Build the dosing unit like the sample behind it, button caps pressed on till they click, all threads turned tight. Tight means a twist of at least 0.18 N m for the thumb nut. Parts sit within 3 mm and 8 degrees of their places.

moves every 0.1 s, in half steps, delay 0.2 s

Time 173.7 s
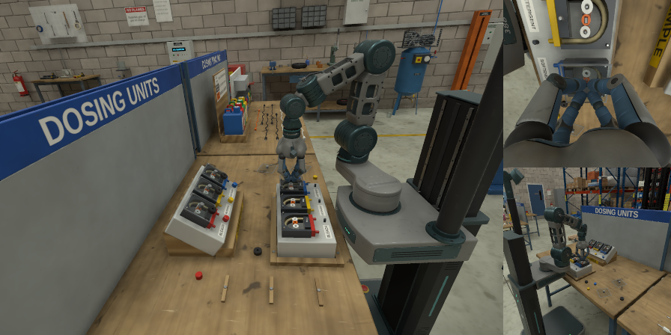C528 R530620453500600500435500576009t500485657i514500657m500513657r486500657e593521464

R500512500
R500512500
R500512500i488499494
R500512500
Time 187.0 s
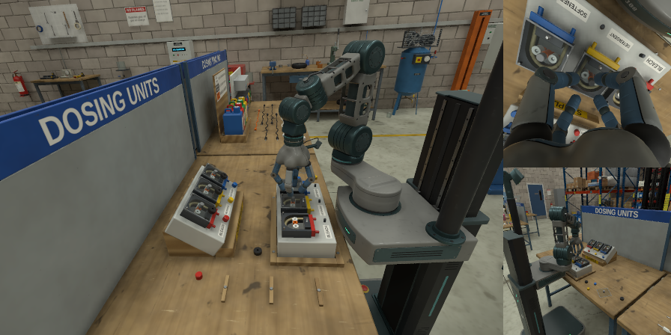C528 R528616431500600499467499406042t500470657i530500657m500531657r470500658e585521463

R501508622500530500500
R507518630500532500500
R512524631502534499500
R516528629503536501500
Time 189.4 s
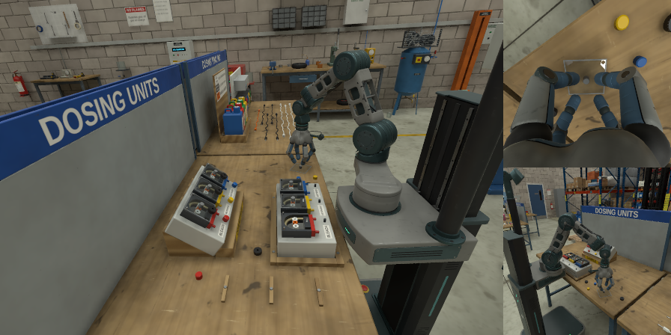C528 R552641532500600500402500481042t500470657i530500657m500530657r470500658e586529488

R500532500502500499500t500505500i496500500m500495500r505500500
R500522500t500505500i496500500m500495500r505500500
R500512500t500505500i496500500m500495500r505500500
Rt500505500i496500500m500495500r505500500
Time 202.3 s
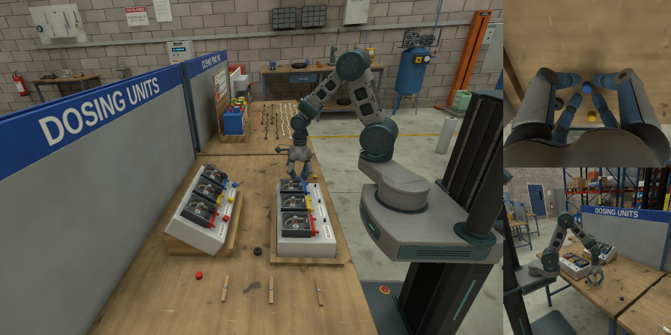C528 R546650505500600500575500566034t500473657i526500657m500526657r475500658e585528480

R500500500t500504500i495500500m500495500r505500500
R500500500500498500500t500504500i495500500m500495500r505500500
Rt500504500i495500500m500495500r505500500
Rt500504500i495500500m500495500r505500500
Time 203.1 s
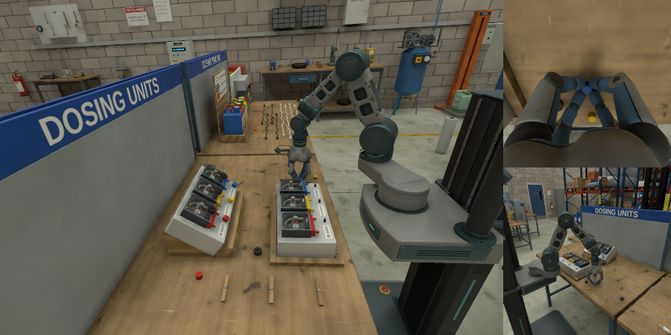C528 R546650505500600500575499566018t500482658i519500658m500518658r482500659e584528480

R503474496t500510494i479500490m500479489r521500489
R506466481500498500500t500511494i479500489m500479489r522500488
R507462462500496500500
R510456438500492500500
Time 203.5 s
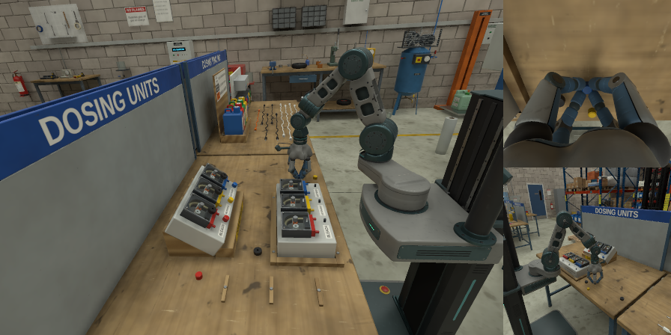C528 R547646504500600501575499566014t500483656i517500657m500516657r484500658e586527479

R515450417500490500500e564478450
R519444399500490500500e580482454
R523442393497488499500e586490466
R522446391497488499500e580496481
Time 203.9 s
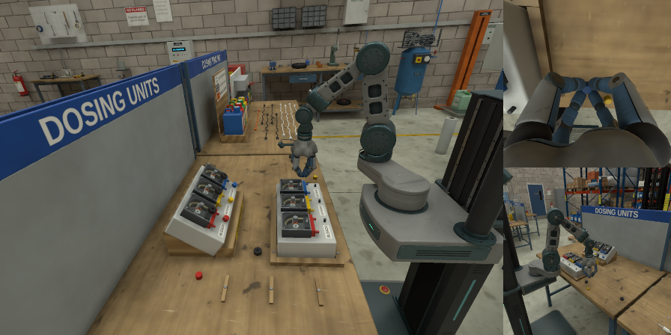C528 R549636490500600501571499570014t500483656i517500657m500516657r484500658e596523469

R521454398499488498500e566498492
R518466414499490498500
R514482432497494499500
R506500456497496499500
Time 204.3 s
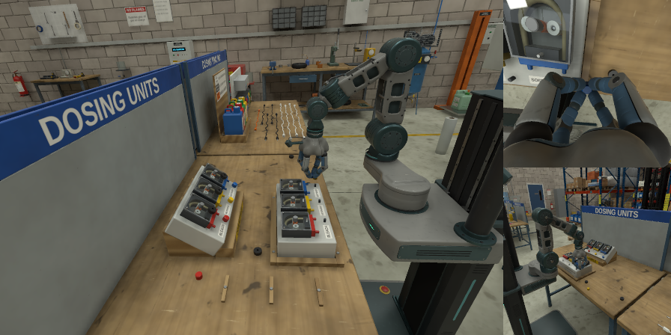C528 R554625468500600502565499576014t500483656i517500657m500516657r484500658e613521464

R502512478
R500512491
hold
hold
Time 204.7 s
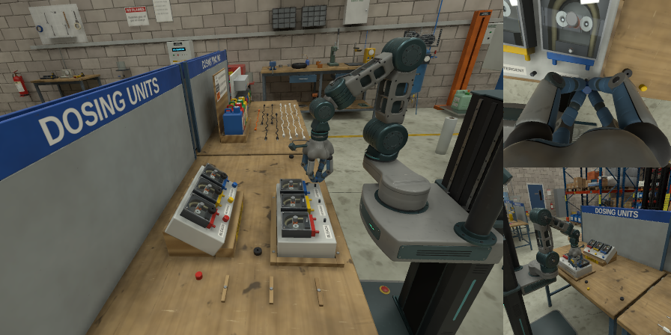C528 R555626460500600501563499578014t500483656i517500657m500516657r484500658e616521464

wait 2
R500502500
R500504500
R500508500
R499510498
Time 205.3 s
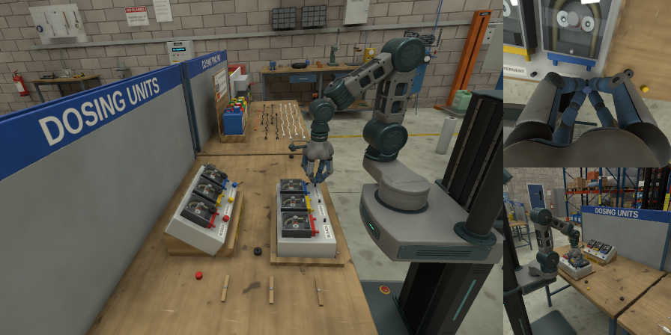C528 R555626460500600500563500578014t500483656i517500657m500516657r484500658e615521464

R500512500
R500512500
R500510500
R500510500
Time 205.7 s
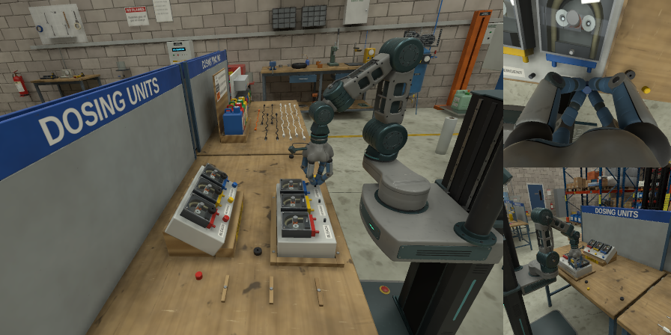C528 R555628460500600500563500578014t500483656i517500657m500516657r484500658e613521464

R500508500
hold
R500500500i480501490r521501488
Ri480501490r521501488
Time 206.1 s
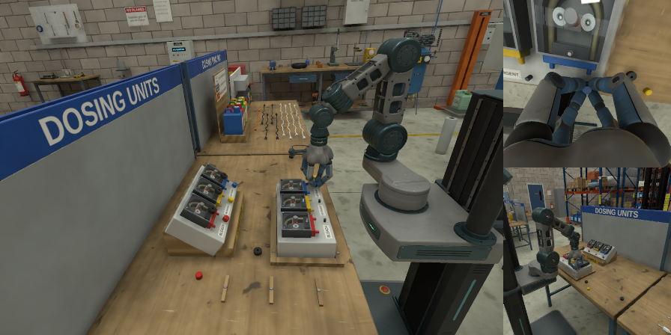C528 R555630460500600500563500578014t500483656i517500657m500516657r484500658e612521464

Ri480501489r521501488
Ri480501489r521501488
Ri480501489r521501488
Ri480501489r521501488
Rt500511494i477501487m500478487r524501486
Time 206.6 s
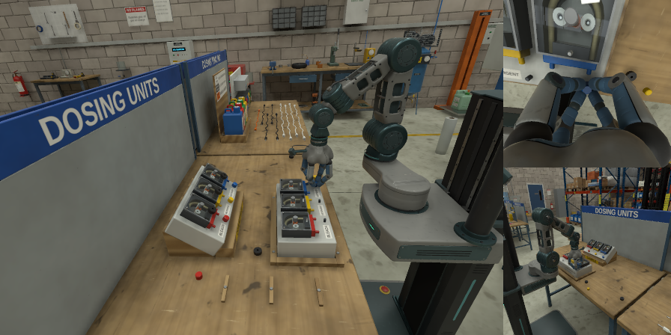C528 R555630460500600500563500578014t500483656i517500658m500516657r484500658e612521464

R500506500t500515492i473501483m500473483r528501482
R499514498499500498500t500515491i472501482m500472482r529501481
R500518500i472502482r529502481
R500520500i472502483r529502482
R500522500
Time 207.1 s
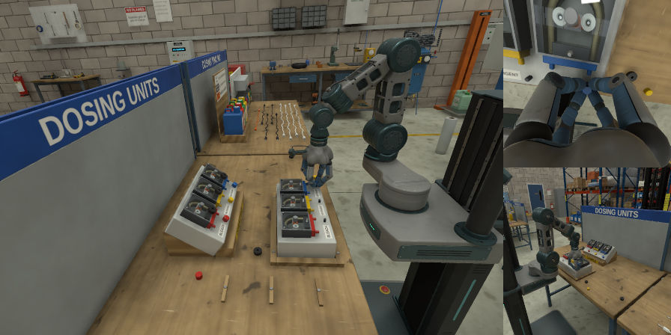C528 R555631460500600500563500578013t500484656i516500657m500516657r484500657e611521464

R500520500
R499510498
R499502498
R500502500
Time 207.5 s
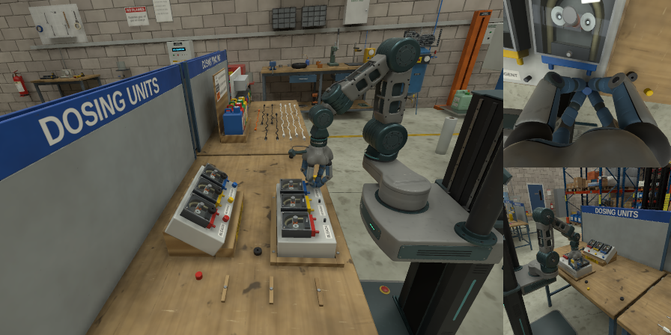C528 R555631460500600500563500577013t500484655i516500657m500516657r484500657e611521464

R499502498
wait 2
R500500500t500508496i484500491m500484492r517500491
R500498500500502500500t500501499i498500499m500498499r502500499
Rt500498500i502500500m500502500r498500500
Rt500496500i504500500m500504500r496500500
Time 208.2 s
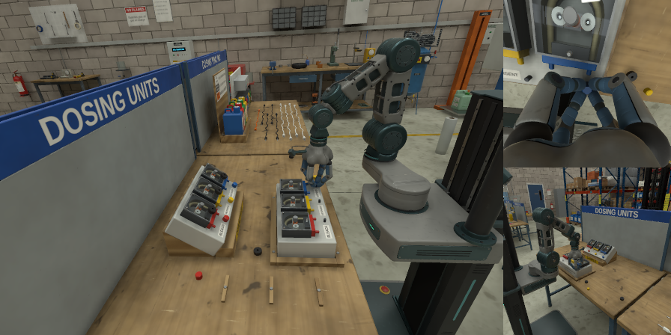C528 R555630460501600500563499578013t500484655i517500657m500516657r484500658e611521464

Rt500496500i504500500
hold
R500498500t500495501i507500500m500507500r492500500
R500484500t500489501i512500500m500513500r486500500
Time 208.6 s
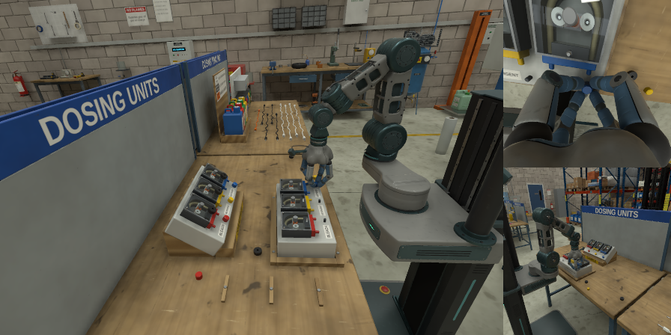C528 R555630460501600500564499577021t500480656i520500658m500520657r481500658e611521464

R501470502
R505468509500502500500t500492501
R505474522500506500500m500504500
R511488546500512500500
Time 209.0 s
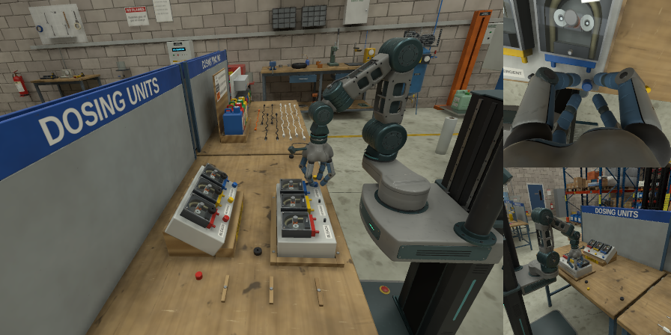C528 R555627460501600500564499577041t500470657i530500658m500530657r470500658e614521464

R517502570500518500500
R523516596500524500500
R526526615500530500500
R527536621502532499500
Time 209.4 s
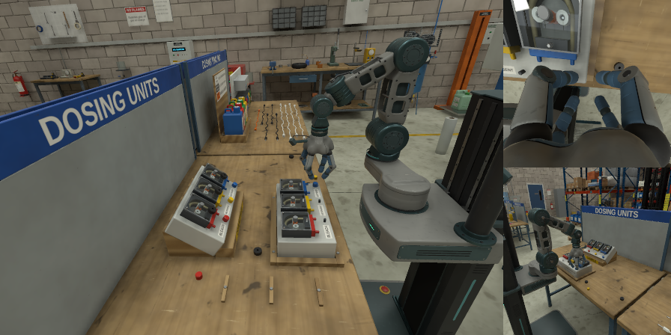C528 R557624469500600500570500571048t500467657i533500658m500533657r466500658e618521464

R528542618503532501500e474510536
R525548604503526501500
R521550584501522502500
R510548553501514502500
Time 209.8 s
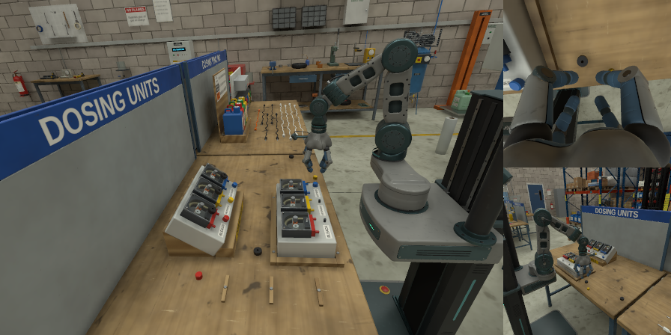C528 R563631494501600500584500554048t500467657i533500658m500534657r466500658e614522469

R505540527503506501500
R502522508503502501500
hold
hold
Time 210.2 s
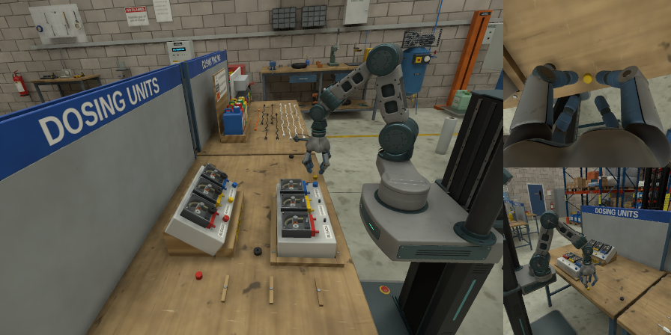C528 R566641506500600499590500544048t500467657i533500658m500534657r466500658e608525477

hold
R497514499t500505500i494500500m500495500r506500500
R497528499
R497534499m500495500r506500500
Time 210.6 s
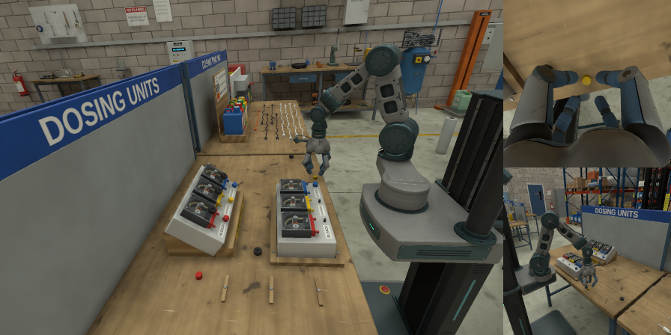C528 R566642506500600500590500544048t500467657i533500658m500534657r466500658e607525477

R499532498t500505500i494500500m500495500r506500500
R500522500t500505500i494500500m500495500r506500500
R500512500i494500500m500495500r506500500
R500504500t500505500i494500500m500495500r506500500
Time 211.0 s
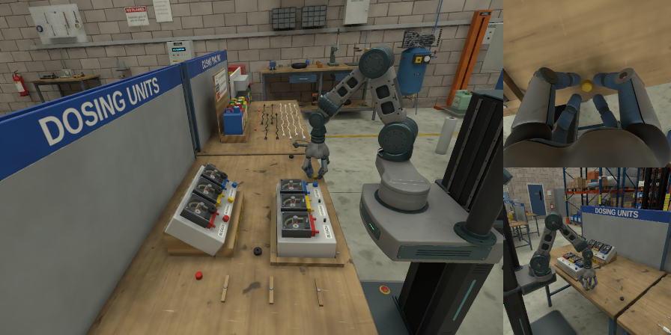C528 R566648506500600500590500544037t500472657i527500658m500528657r473500658e603527480

R500502500500502500500t500505500i494500500m500495500r506500500
Rt500505500i494500500m500495500r506500500
R500500500500500500500t500505500i494500500m500495500r506500500
R500498500500498500500t500505500i497500499m500495500r504500499
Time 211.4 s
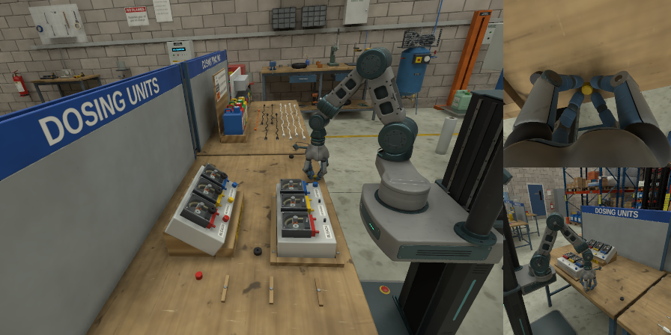C528 R566650506500600500590500544025t500478657i520500658m500522657r480500658e602528480

Rt500505500i499500499m500495500r501500499
R500500500t500502499i494500497m500496498r507500497
Rt500506496i486500493m500489494r515500493
R499498498t500511493i479500489m500482489r522500489
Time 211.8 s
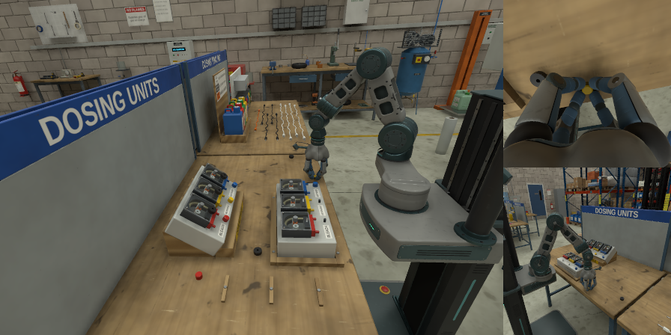C528 R566650506500600500590500544017t500483658i518500658m500519658r482500659e602528480

R497486499t500512493i478500488m500480489r522500488
R495472498500496500500i478500488
R481464490500484500500m500481490
R465462473500470500500
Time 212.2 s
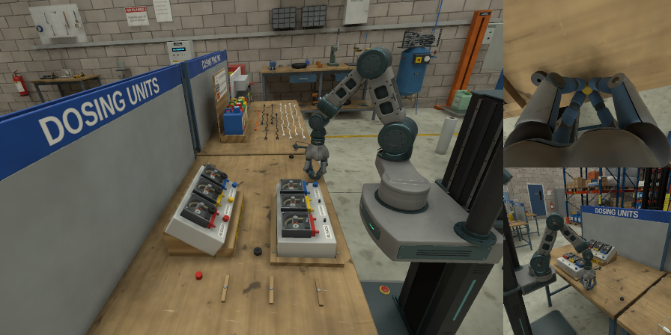C528 R566649506500600500590500544014t500484656i517500658m500517657r484500658e602527480

R454454447500450500500
R450444422500434500500
R455438402500422500500
R462438389499416498500
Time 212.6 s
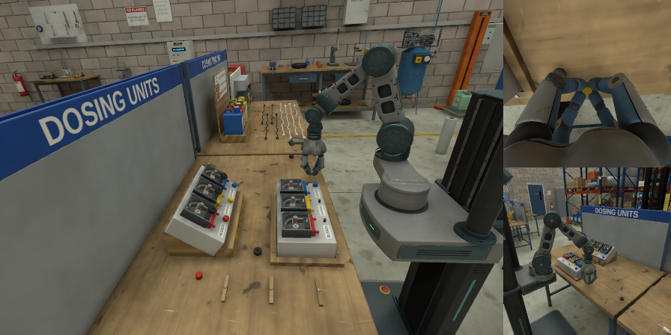C528 R559640500500600500578500563014t500484656i516500658m500517657r484500658e604525475

R470440383499414498500
R477442379499416498500
R486448374499416498500
R493458370499418498500
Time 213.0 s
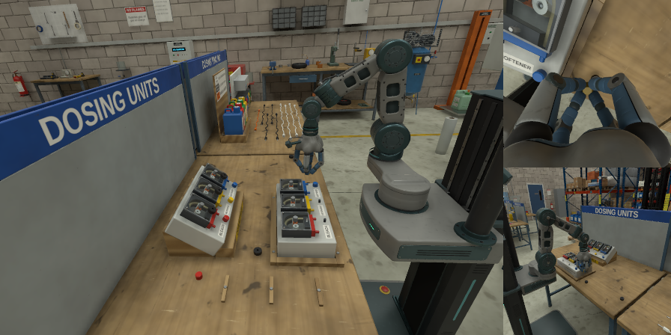C528 R551627478500600501529499596014t500484656i516500658m500517657r484500658e610521466

R504472369499422498500
R511486375497428499500
R518510396497444499500
R521532424499460498500e474500489
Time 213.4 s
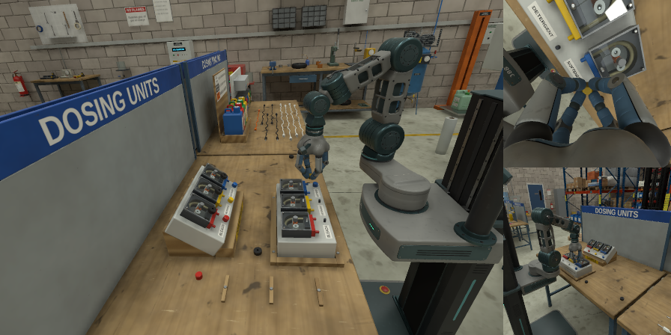C528 R549618451500600501470499595014t500484656i516500658m500517657r484500658e613521464

R515542456499478498500
R509540479497492499500
R502526495
hold
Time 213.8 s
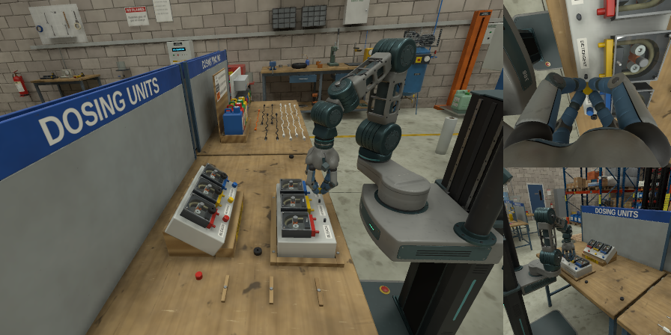C528 R553623434500600502441499581014t500484656i516500658m500517657r484500658e607521463

R501502502
hold
hold
hold
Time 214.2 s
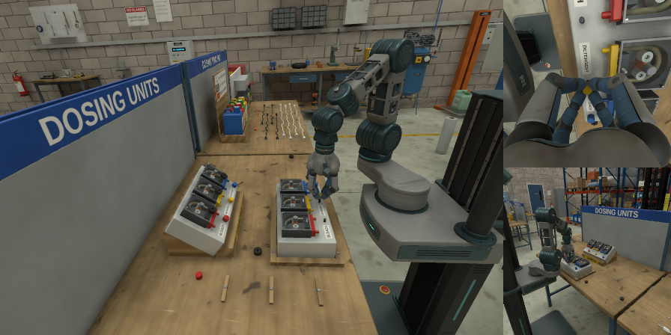C528 R553626433500600500441500581014t500484656i516500658m500517657r484500658e606521462

R500502500
R498508501
R498510501
R500512500
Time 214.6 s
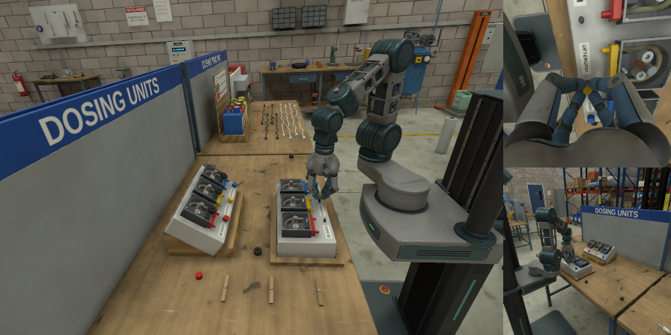C528 R553626433500600500441500581014t500484656i516500658m500517657r484500658e606521462

R500512500
R500512500
R500510500
R500508500
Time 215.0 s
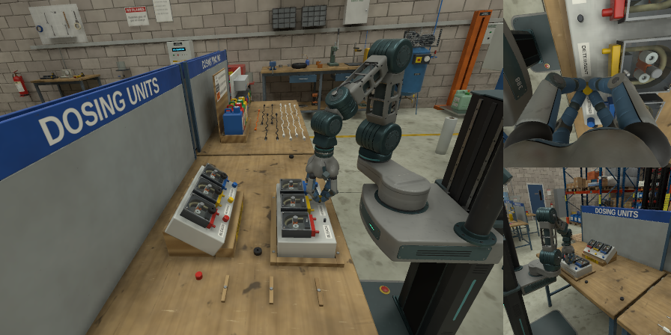C528 R553629433500600500441500581014t500484656i516500658m500517657r484500658e604521461

Rt500510495i479500489m500481489
hold
hold
R500506500499500503500t500513493i476500486m500478486r525500485
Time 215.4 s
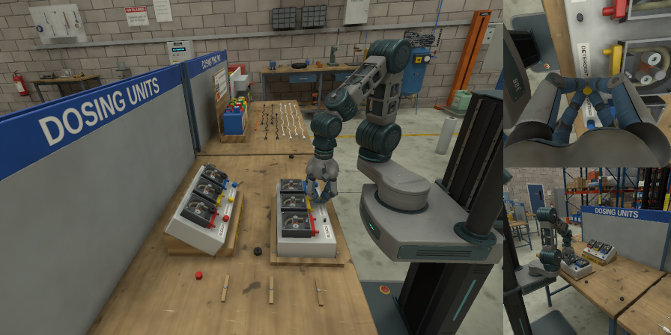C528 R553630433500600500441500581014t500484656i516500658m500517657r484500658e603521461

R500512500t500515492i472500483m500474484r529500482
R500516500t500516491i471500482m500473483r530500481
R500520500
R500520500t500516491m500474484
R500516500
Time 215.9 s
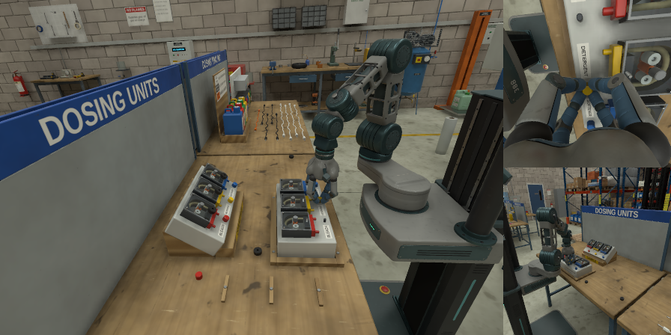C528 R553631433499600500441500581013t500484656i516500658m500517657r484500658e603521461

R500508500
R500500500
R500500500
hold
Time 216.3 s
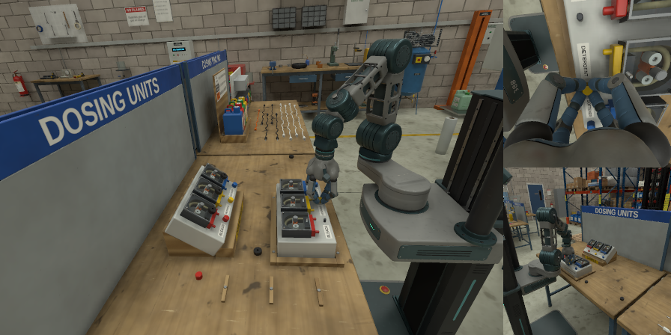C528 R553631433499600500441500581013t500485656i516500658m500517657r484500658e604521461

hold
R500500500t500508496i484500492m500486493r516500492
R500498500500502500500t500499500i500500499m500499500r501500500
Rt500498500i502500500m500502500r498500500
Rt500496500i504500500m500504500r496500500
Rt500494500i507500499m500506499r493500499
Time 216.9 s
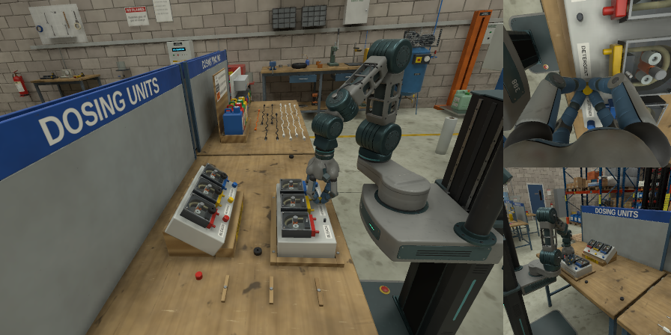C528 R553631433499600500441500581015t500484656i517500658m500517657r483500658e604521461

Rt500494501m500506500r493500499
Rt500497501i504500500m500503500r496500499
R500498500t500494501i506500500m500506501r494500500
R500482500t500490500i509500500m500509500r491500500
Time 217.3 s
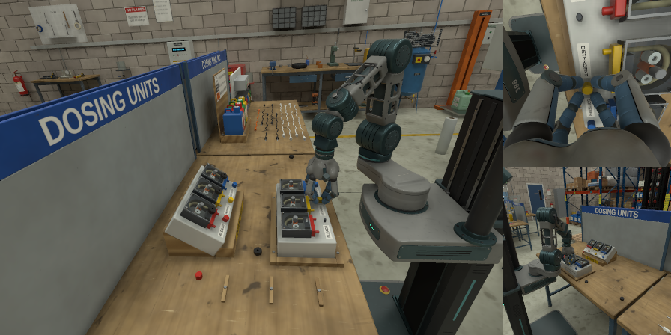C528 R553631433499600500442500581027t500477657i523500657m500523657r477500658e604521461

R497462499t500491500
R489448492m500506500e521500505
R479444482e505500497
R456450460499498498500
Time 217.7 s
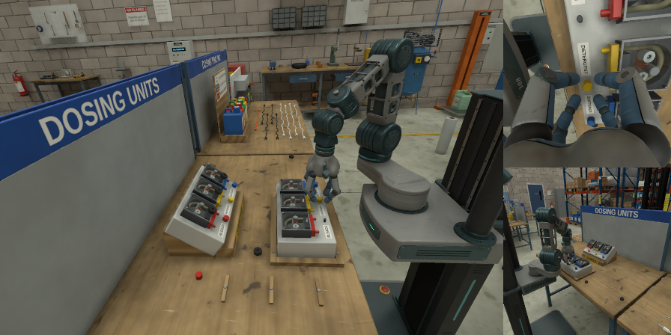C528 R553627433499600500442500581044t500468657i531500657m500531657r469500658e606521462

R432462439
R412478422502498499500
R404488412
R401498410500496500500
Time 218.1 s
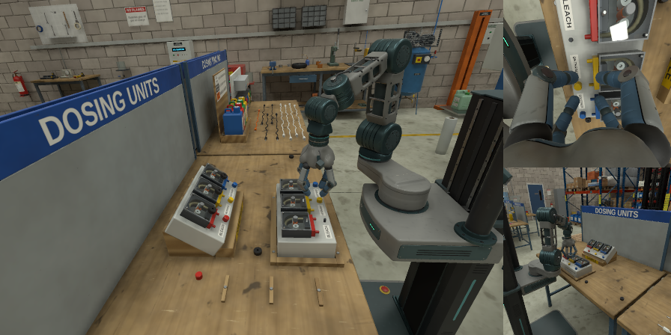C528 R544616426500600499441500581048t500467657i533500657m500533657r467500657e601521460

R399504411
R398510413499496503500
R396514414
R395518415499498503500
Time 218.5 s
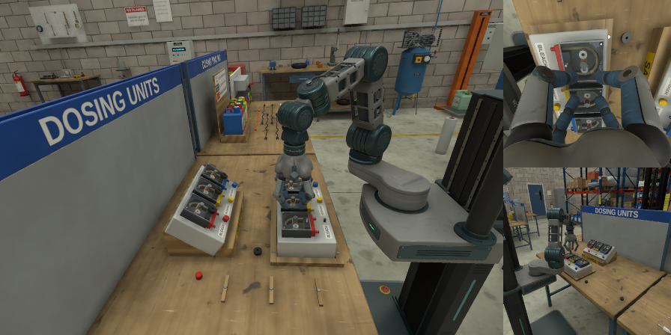C528 R523615407501600500439500580048t500467657i533500657m500533657r467500657e578525446

R392520419498498501500
R391522422498496501500e403558427
R389526427499496503500
R388532432499496503500
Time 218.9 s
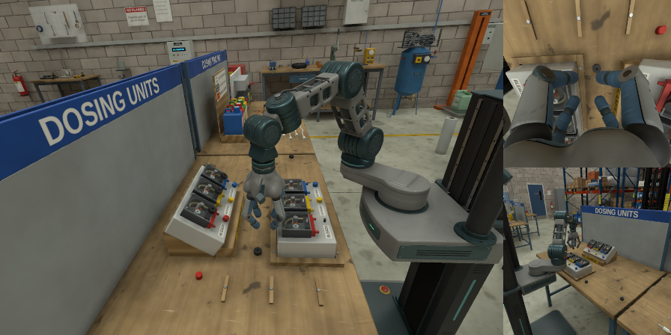C528 R501618389501600500438501578048t500467657i533500657m500533657r467500657e557533430

R384538439
R382546451499496503500
R386552467
R404558489499498503500
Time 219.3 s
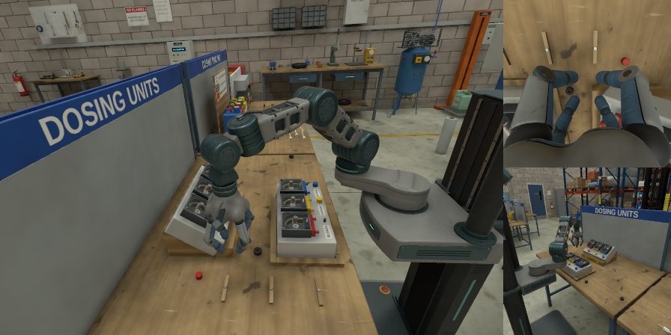C528 R478624375501600500436501577048t500467657i533500657m500533657r467500657e536548414

R425560508499498503500
R453554518
R476544515e486532503
R491524509e497518506
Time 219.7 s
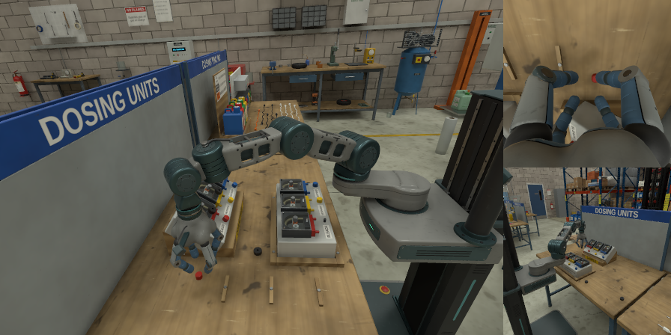C528 R458636371502600500434501576048t500467657i533500657m500533657r467500657e521564404

R497508504
hold
hold
R501514502t500505500i495500500m500495500r505500500
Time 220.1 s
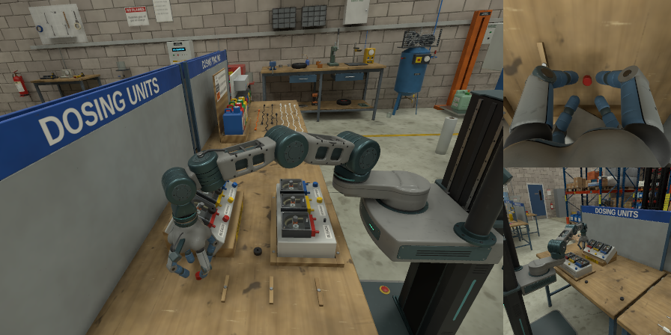C528 R454642373501600500434501575048t500467657i533500657m500533657r467500657e519568404

R500526500
R500532500t500505500m500495500r505500500
R500530500501500502500t500505500i495500500m500495500r505500500
R500522500t500505500i496500500m500495500r505500500
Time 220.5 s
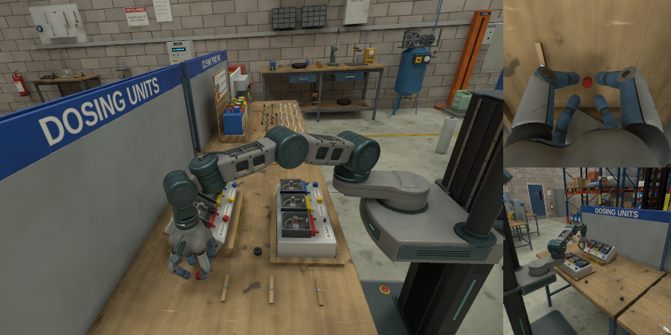C528 R455645373500600500434500575041t500470657i530500657m500530657r470500658e519569404

R500514500t500505500i495500500m500495500r505500500
Rt500505500i495500500m500495500r505500500
Rt500505500i495500500m500495500r505500500
Rt500505500i495500500m500495500r505500500
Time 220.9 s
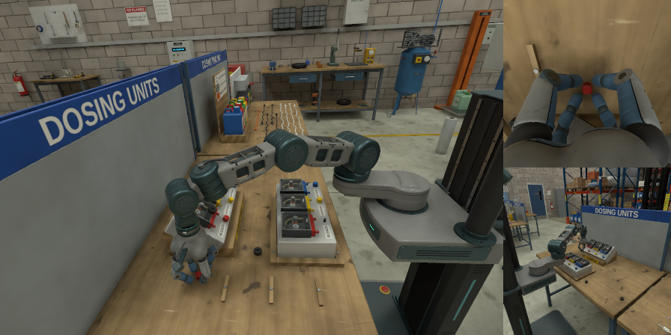C528 R454650373500600500434500575030t500476657i525500657m500525657r475500657e519571404

Rt500505500i495500500m500495500r505500500
Rt500505500i495500500m500495500r505500500
Rt500505500i495500500m500498500r505500500
Rt500501500i499500500r501500500
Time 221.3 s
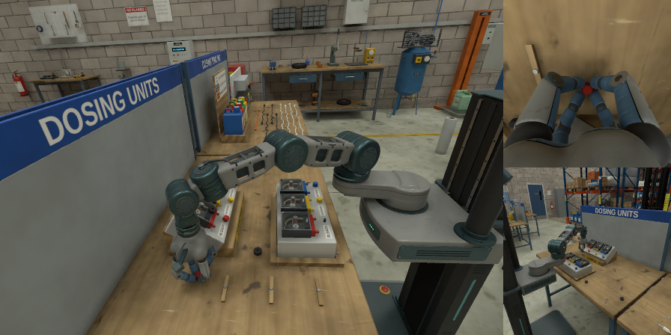C528 R454650373500600500434500575019t500482658i520500657m500520658r481500658e519571404

Rt500505497i493500496m500491496r508500496
Rt500510494i485500492m500483491r516500491
Rt500514492i480500489m500479488r521500488
R500490500t500513493i482500490
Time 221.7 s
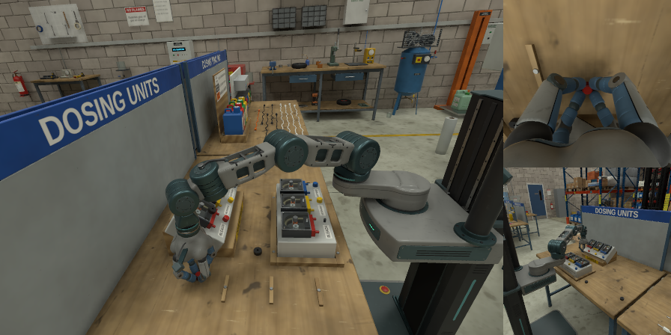C528 R454650373500600500434500575016t500484658i517500657m500518658r483500658e519571404

R500472500r519500489
R510452497500498500500i482500490
R529438494
R555430498500496500500
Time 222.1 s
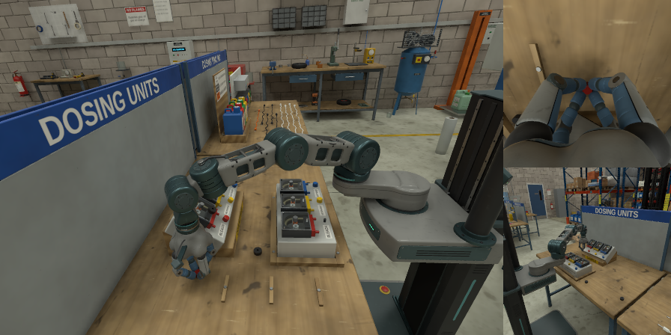C528 R455646373500600500434500575014t500485657i516500657m500517657r484500657e519570404

R584430505500494500500e561428538
R604436518501492497500
R614444528501490497500
R618452535499490498500
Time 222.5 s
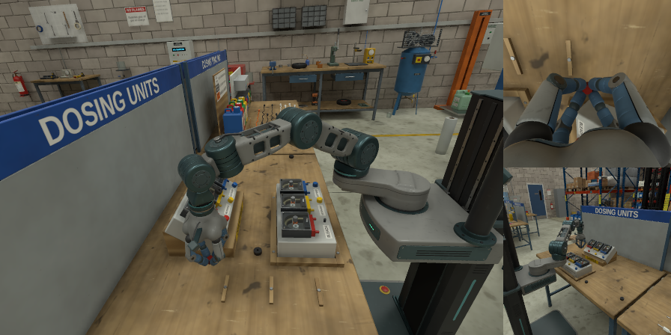C528 R468632373499600500431499573014t500485657i516500657m500517657r484500657e528557408

R621458541499492498500
R622462547501492497500
R620468548501490497500
R619472550501490497500
